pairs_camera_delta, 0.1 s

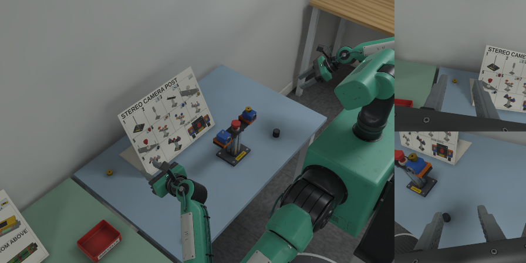R 444 -212 1865, -74 44 51, 6 -71 70, 54. L -153 122 1428, -66 -28 70, 71 -55 45, 40. Base. Camera 1444, 0 -70 -71

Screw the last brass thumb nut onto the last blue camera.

R: position x=+0 y=+0 z=+0 | L: position x=+8 y=+43 z=+8 rotation rx=-8.3 ry=+3.9 rz=-5.1 | base forward=+0 left=+0 turn_left=+0.0
